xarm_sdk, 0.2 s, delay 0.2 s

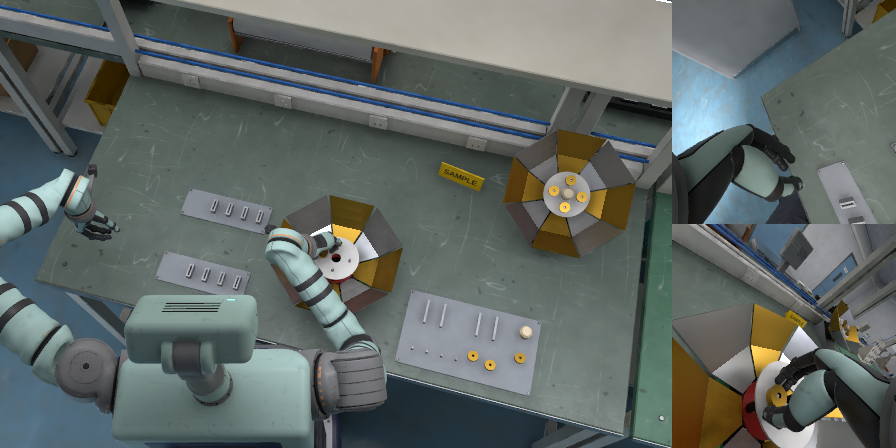R 417 -167 111, 1 0 -100, 50 -87 1, 28, tips 12 18 104, 20 59 105, 6 60 105. L 429 321 217, -1 -60 -80, 15 -80 59, 16, tips 13 -25 105, 20 -54 105, 6 -54 106. Base. Camera -234 -222 1718, 41 1 -91, 0 -100 -1
right.set_servo_cartesian([417.0, -167.2, 110.6, 179.7, -0.2, 30.0])
right.set_gripper_position(298)
right.move_thumb(12.3, 18.4, 104.3)
right.move_index(20.0, 58.9, 104.9)
right.move_middle(5.7, 59.7, 105.2)
left.set_servo_cartesian([428.8, 321.2, 216.6, 143.8, 5.7, 6.6])
left.set_gripper_position(174)
left.move_thumb(12.6, -24.9, 104.7)
left.move_index(20.3, -53.9, 105.4)
left.move_middle(5.6, -54.1, 105.7)
base.move(0.0, 0.0, 0.0)

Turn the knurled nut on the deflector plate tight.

right.set_servo_cartesian([418.2, -167.3, 111.0, 179.7, 0.0, 64.2])
right.set_gripper_position(303)
right.move_thumb(12.4, 18.2, 104.3)
right.move_index(20.0, 59.9, 104.9)
left.set_servo_cartesian([428.5, 321.1, 216.8, 143.9, 5.7, 6.6])
left.set_gripper_position(177)
left.move_thumb(12.7, -24.7, 104.7)
left.move_index(20.2, -53.1, 105.4)
left.move_middle(5.5, -53.7, 105.7)
